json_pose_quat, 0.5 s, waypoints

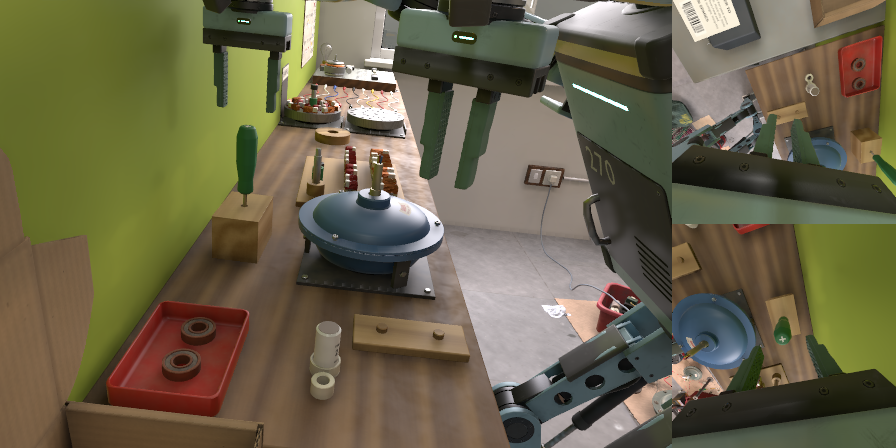R 638 -36 233, 0 1 -100, 100 -4 0, 60. L 399 268 258, 1 -1 -100, 87 -50 1, 22. Base. Camera 484 689 387, 1 -91 -42, -99 -5 9
{"right": {"position": [0.638, -0.036, 0.233], "rotation": [0.001, -0.722, -0.692, -0.003], "gripper": 0.060}, "left": {"position": [0.399, 0.268, 0.258], "rotation": [0.006, 0.866, 0.500, 0.002], "gripper": 0.022}, "base": [0.000, 0.000, 0.000]}

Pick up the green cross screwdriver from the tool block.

{"right": {"position": [0.636, -0.038, 0.142], "rotation": [-0.001, -0.724, -0.690, -0.001], "gripper": 0.055}}
